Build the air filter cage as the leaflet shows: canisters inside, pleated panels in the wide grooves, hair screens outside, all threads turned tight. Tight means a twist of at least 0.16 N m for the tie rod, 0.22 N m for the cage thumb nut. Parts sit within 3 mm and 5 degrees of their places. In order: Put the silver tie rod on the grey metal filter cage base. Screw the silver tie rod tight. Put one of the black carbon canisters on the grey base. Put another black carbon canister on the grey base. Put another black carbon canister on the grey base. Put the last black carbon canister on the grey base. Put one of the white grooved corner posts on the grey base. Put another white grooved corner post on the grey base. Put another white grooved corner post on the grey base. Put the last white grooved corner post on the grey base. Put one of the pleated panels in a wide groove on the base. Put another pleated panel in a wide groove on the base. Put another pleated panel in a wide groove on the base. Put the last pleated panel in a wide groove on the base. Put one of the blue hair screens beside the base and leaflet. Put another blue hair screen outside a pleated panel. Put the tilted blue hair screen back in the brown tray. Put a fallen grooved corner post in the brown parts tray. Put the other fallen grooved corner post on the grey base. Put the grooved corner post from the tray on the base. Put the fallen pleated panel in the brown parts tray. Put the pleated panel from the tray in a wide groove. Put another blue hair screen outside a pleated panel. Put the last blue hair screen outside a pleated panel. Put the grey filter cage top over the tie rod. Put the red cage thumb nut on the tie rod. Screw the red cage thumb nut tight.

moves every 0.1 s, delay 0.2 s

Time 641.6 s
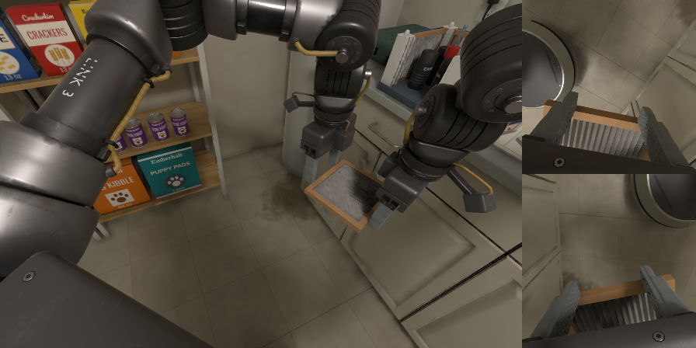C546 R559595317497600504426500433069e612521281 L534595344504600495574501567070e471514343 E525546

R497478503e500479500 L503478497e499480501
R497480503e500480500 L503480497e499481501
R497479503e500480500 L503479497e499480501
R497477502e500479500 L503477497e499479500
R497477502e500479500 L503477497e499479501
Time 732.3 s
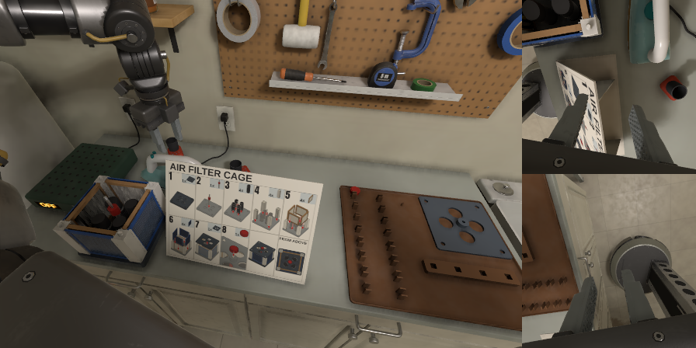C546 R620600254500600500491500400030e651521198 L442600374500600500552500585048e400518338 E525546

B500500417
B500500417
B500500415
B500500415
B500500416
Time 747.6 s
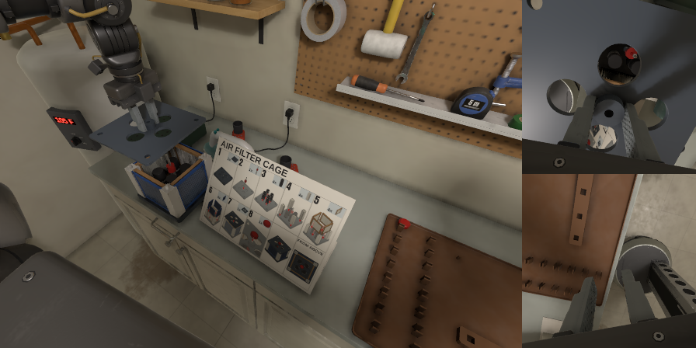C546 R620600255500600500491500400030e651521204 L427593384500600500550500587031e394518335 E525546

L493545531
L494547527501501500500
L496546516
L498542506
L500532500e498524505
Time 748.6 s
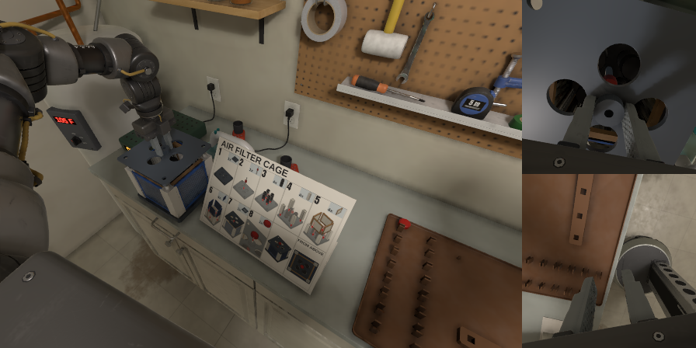C546 R620600254500600500491500400030e651521203 L424627398500600500552500585031e401537344 E525546

hold
hold
L499499500
L499501500
L499503500
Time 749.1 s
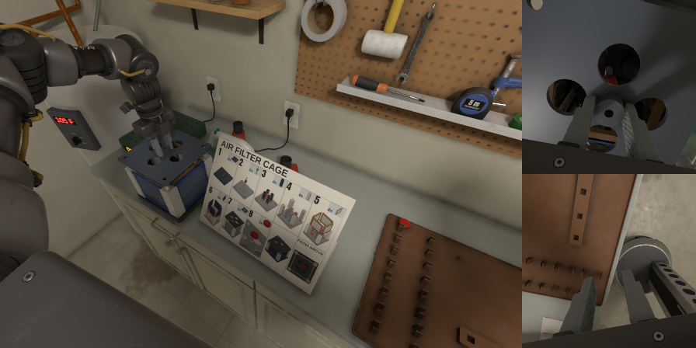C546 R620600255500600500491500400030e651521204 L424627398500600500552500585031e401537344 E525546

L500504500
L500505500
L500505500
L500505499
L500504499
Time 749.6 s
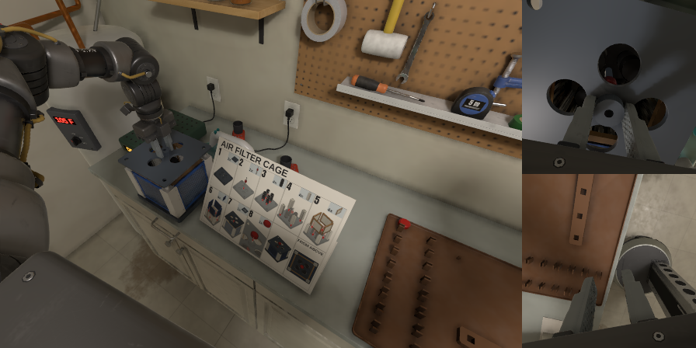C546 R620600255500600500491500400030e651521204 L424629398500600500552500585031e401539345 E525546

L500505499
L500505500
L501505500
L501505500
L500505500
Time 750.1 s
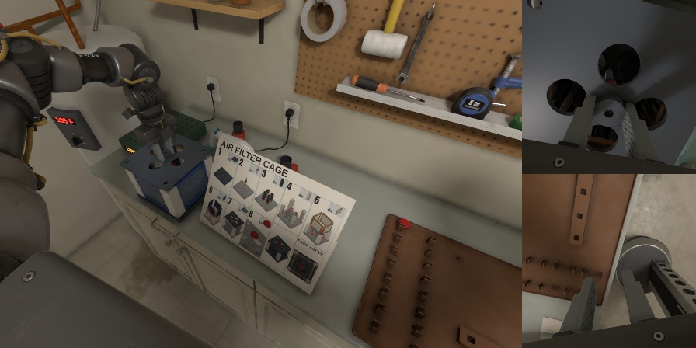C546 R620600255500600500491500400030e651521204 L423632398500600500552500585031e402540345 E525546

L500504500
L500504499e500508501
L500505499
L499505499
L500504500
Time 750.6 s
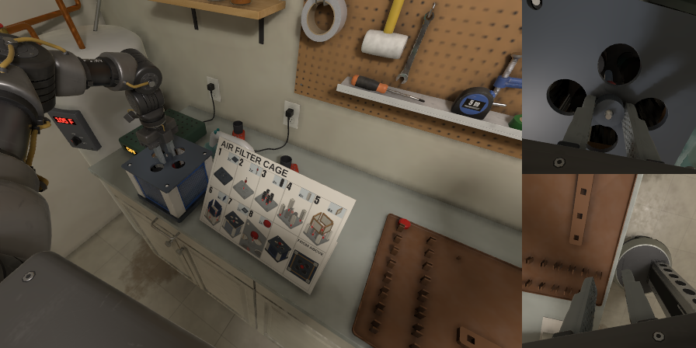C546 R620600255500600500491500400030e651521204 L424635398500600500552500585031e401543346 E525546

hold
hold
hold
hold
L500500500
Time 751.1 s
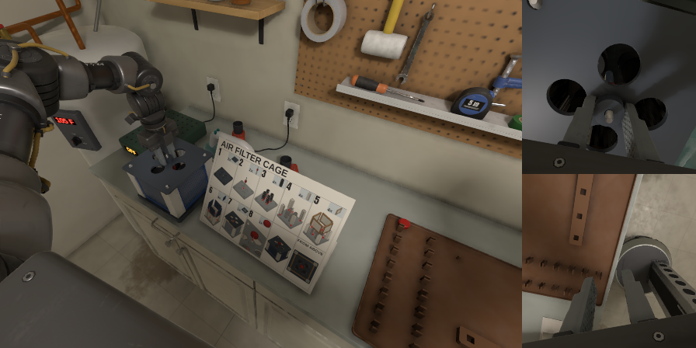C546 R620600255500600500491500400030e651521204 L424636398500600500553500585031e402544346 E525546

hold
hold
hold
L500499500
hold
hold
hold
L500500500500500500516
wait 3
L500497500
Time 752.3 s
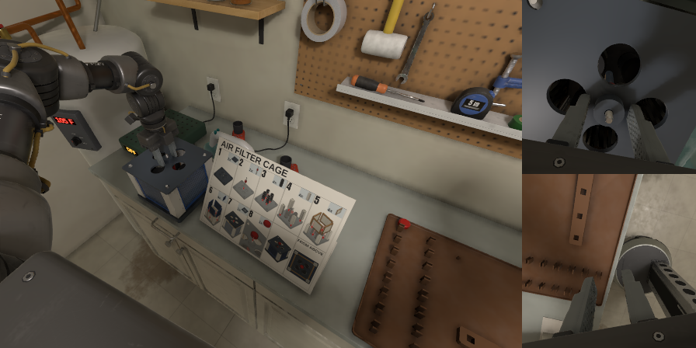C546 R620600255500600500491500400030e651521204 L424636398500600500553500585047e402544346 E525546

L500488500
L500477499500499500500
L501469499500494500500
L502465499500487500503
L504464498500477500500
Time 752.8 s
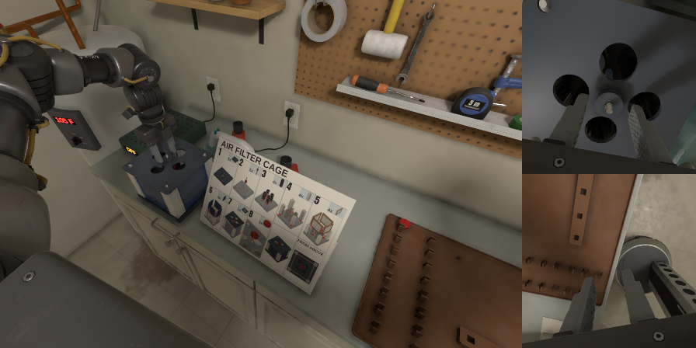C546 R620600255500600500491500400030e651521204 L424628398500600500550500587047e401540345 E525546

L507465497499470500500e503481498
L512467497499466500500e507473497
L516470495500465500500e509475499
L522472493500464500500e509479499
L526476492500464500500e511481500
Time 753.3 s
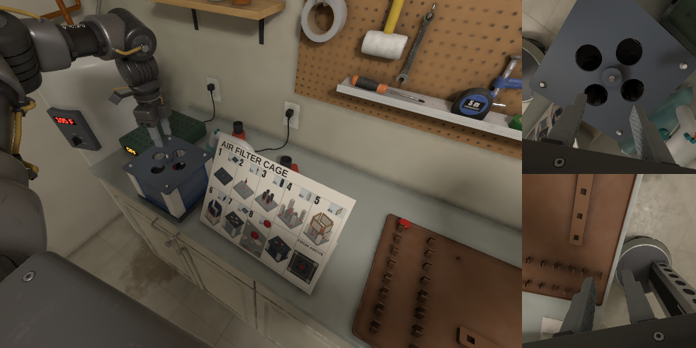C546 R620600254500600500491500400030e651521204 L428611397500600500501500600050e402529343 E525546

L529482492499465500500e515482501
L531487491499465500500e515486502
L531492491500465500500e514489502
L529495491500464500500e512492502
L525498492500464499500e511496503
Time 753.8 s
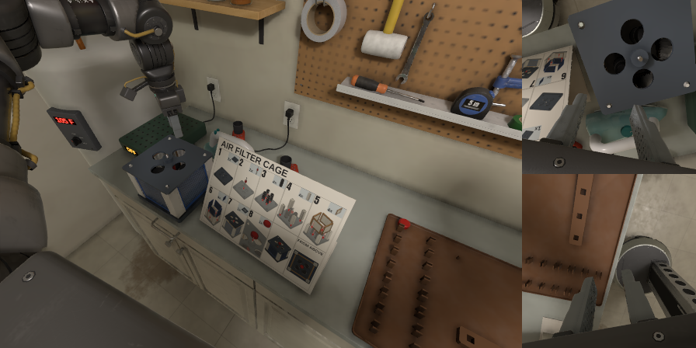C546 R620600255500600500491500400030e651521204 L443603393500600500442499582050e408521344 E525546

L520499493500466499500e510495502
L514500495500473500500e508496501
L509499497500481500500e505498501
L505500499500490499500
hold
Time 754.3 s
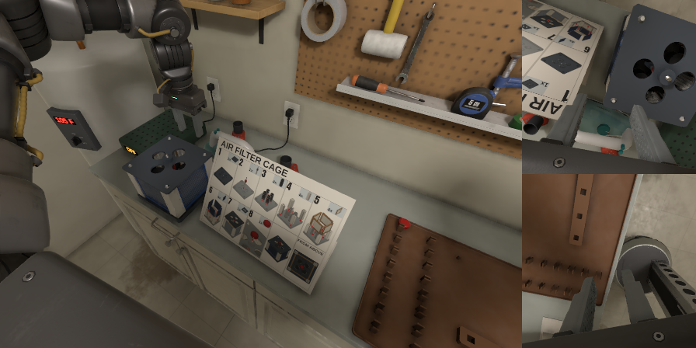C546 R620600255500600500491500400030e651521204 L452602390499600500409499542050e413519345 E525546

hold
hold
hold
B500500497
B500500490
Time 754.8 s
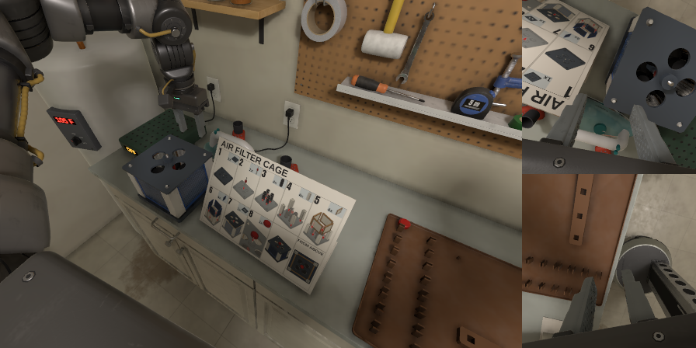C546 R620600255500600500491500400030e651521204 L453602390500600500408500539050e413519345 E525546

B500500480
R501500499 L501499500 B500500470
B500500461
L502499499 B500500452
R501500498 L502499499 B500500445
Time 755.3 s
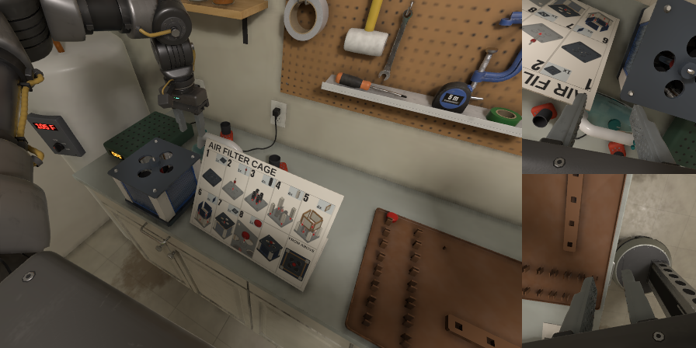C546 R620600254500600500491500400030e652521203 L453602390501600500408500540050e413519344 E525546

B500500438
R500500499 L501500500 B500500432
B500500427
B500500424
L501499499 B500500421
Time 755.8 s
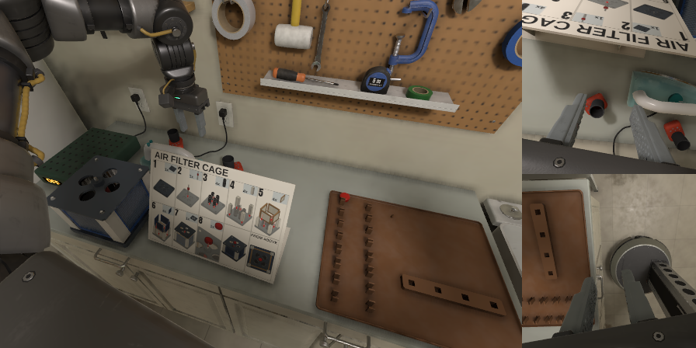C546 R620600254500600500491500400030e651521203 L453602390501600500408500540050e413519345 E525546

R500500499 B500500419
B500500419
B500500422
B500500424
L499500500 B500500427
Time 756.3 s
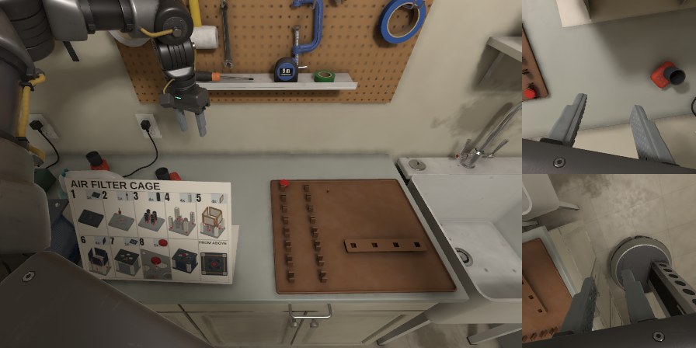C546 R620600254500600500491500400030e651521203 L453602390500600500408500540050e413519345 E525546

B500500432
B500500438
B500500445
B500500453
L498500500 B500500462
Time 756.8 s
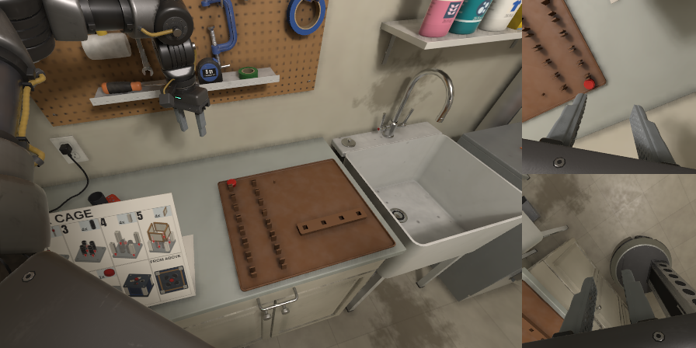C546 R620600254500600500491500400030e651521203 L453602390500600500408500540050e413519345 E525546

R499499501 B500500472
B500500481
L498500500 B500500491
R499500501 L498500500
L498500500
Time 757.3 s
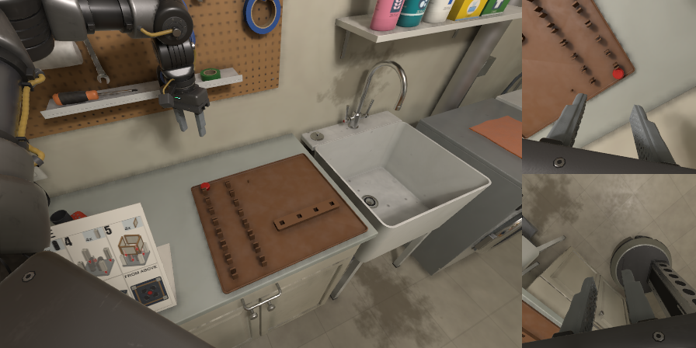C546 R620600254500600500491500400030e651521203 L453602390500600500408500540050e413519345 E525546

hold
hold
R500500500
hold
hold
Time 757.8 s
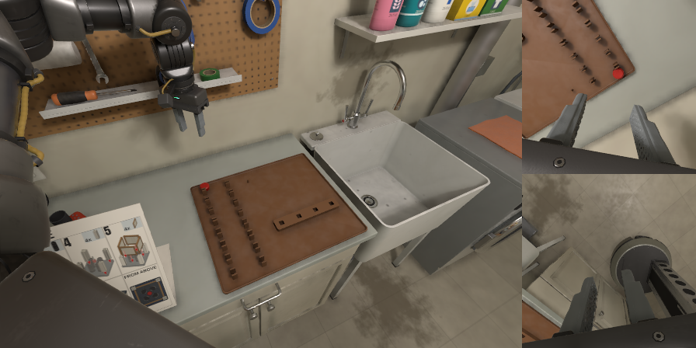C546 R620600254500600500491500400030e651521204 L453602390500600500408500540050e413519345 E525546

L497510502
L494522505
L491536508500499500500
L491546510
L490554509500499500500
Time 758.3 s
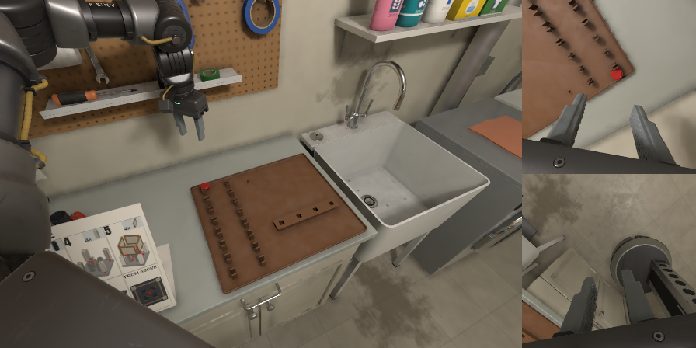C546 R620600255500600500491500400030e651521204 L451610392500600500408500539050e412524346 E525546

L491557508500499500500
L494557506500498500500
L496557504e503543507
L498555502
L498551501
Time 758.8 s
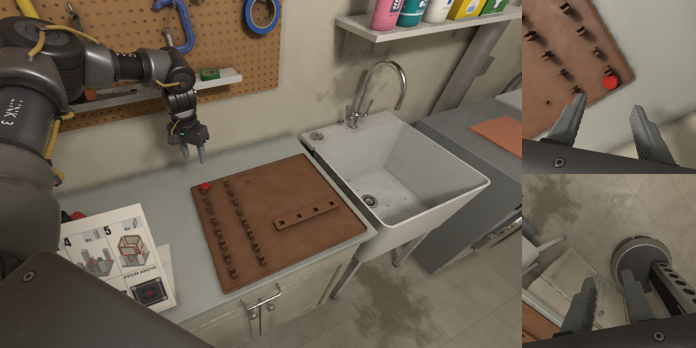C546 R620600255500600500491500400030e651521204 L447638395500600500407500537050e414542351 E525546

L500537501
L500525500
L501512499
hold
L500500499
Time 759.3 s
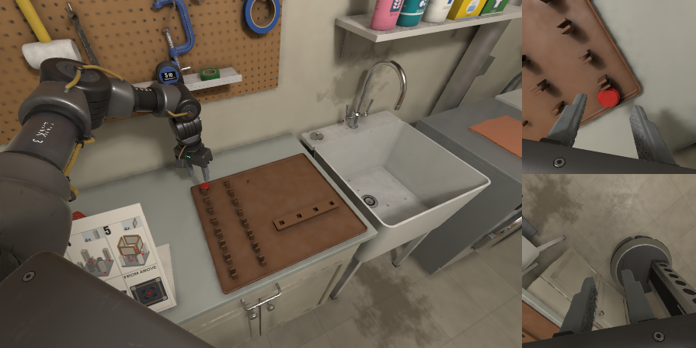C546 R620600255500600500491500400030e651521203 L447655395500600500407500537050e417554352 E525546

hold
L500500500500499500500
hold
L500500500
L500505503
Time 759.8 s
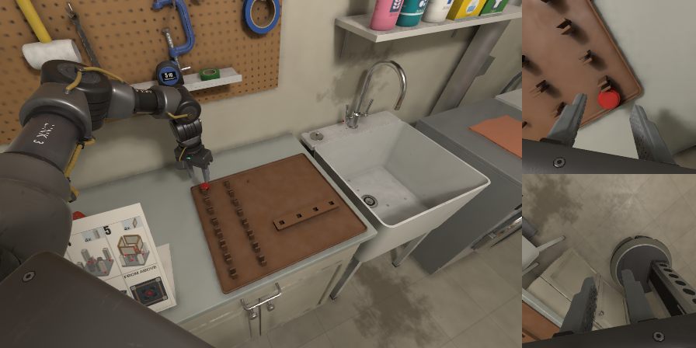C546 R620600255500600500491500400030e651521204 L447656395500600500407500536050e416554352 E525546

L501514508
L502525511
L502534512
L502534509
L501527505
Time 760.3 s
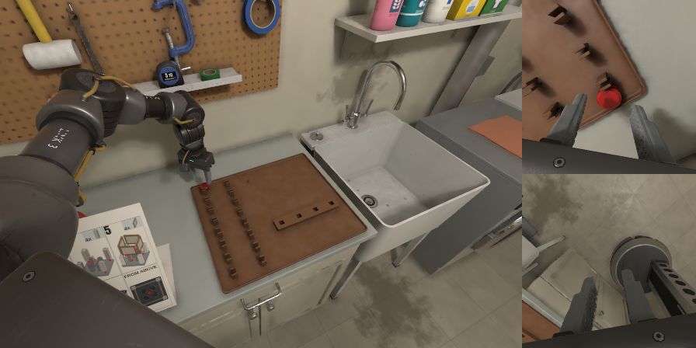C546 R620600255500600500491500400030e651521204 L447665399500600500407500536050e423561353 E525546

L500516501
hold
hold
hold
L500500501500500500472
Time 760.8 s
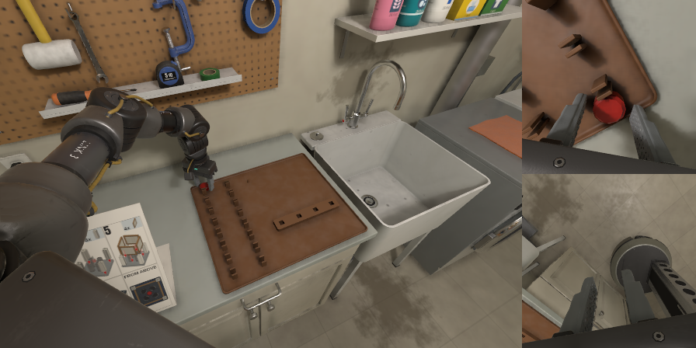C546 R620600255500600500491500400030e651521204 L448672400500600500407500536050e427568353 E525546

hold
hold
L500500499
hold
hold
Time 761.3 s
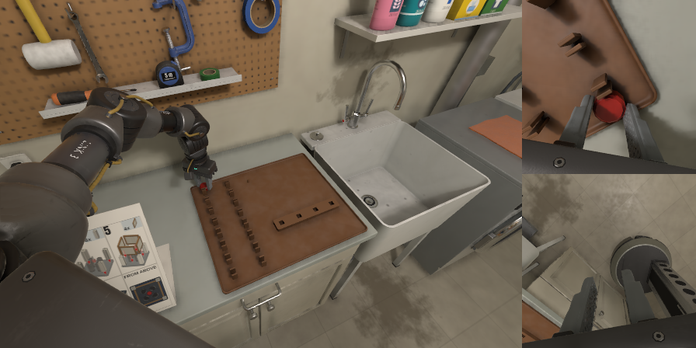C546 R620600255500600500491500400030e651521204 L447672400500600500407500536035e427568353 E525546

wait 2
L500488500
L500474499e491477501
L502457495
L504447489
L506441486
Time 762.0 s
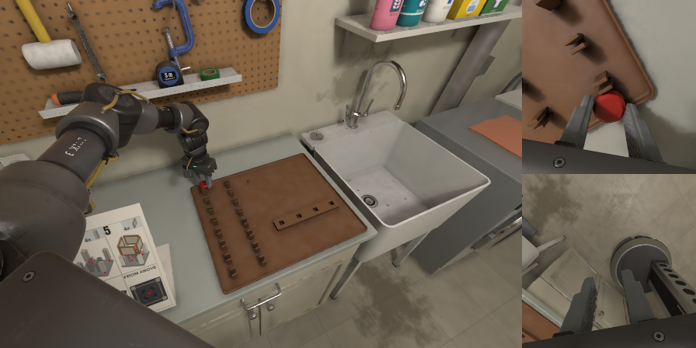C546 R620600254500600500491500400030e651521203 L448666400500600500407500536035e423560353 E525546

L506439486
L504438491
L502436496e493460494
L500436499499498501500
L499435499500496501500e499459492
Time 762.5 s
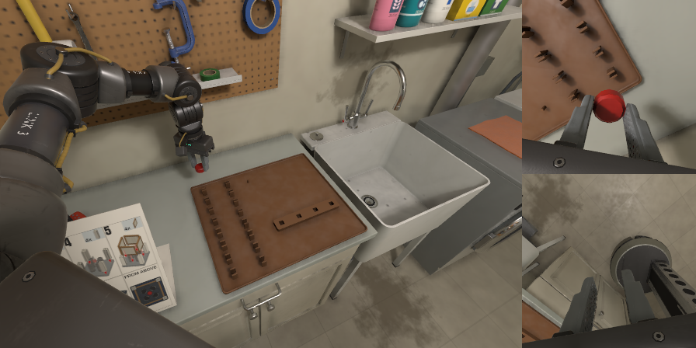C546 R620600255500600500491500400030e651521204 L450636395500600501407500536035e414541350 E525546

L493437498500494500500e496460489
L483440497500492500500e493459486
L468453496499491500500e483469483
L458468495499492500500e476482483
L461484495499494500500
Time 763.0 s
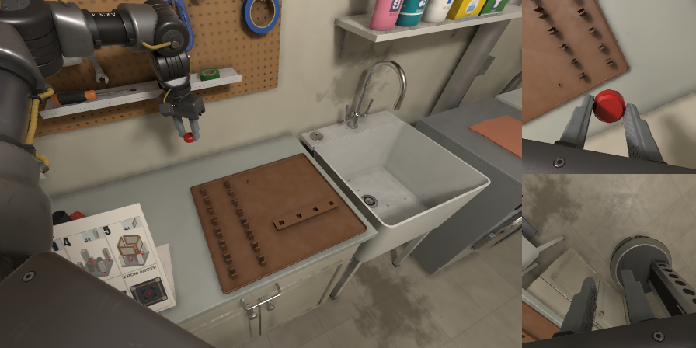C546 R620600255500600500491500400030e651521204 L445604394500600501404500527035e409521344 E525546

L471494497500495501500
L485499499
hold
L501499500500500500500
hold
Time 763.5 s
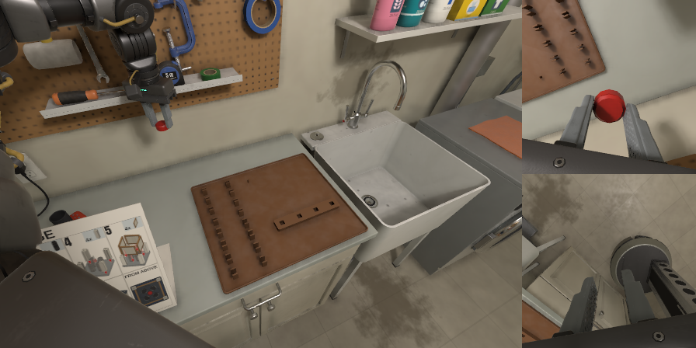C546 R620600255500600500491500400030e652521204 L431598392500600500402500519035e402520340 E525546

L500500499
B500500502
B500500508
B500500518
B500500529
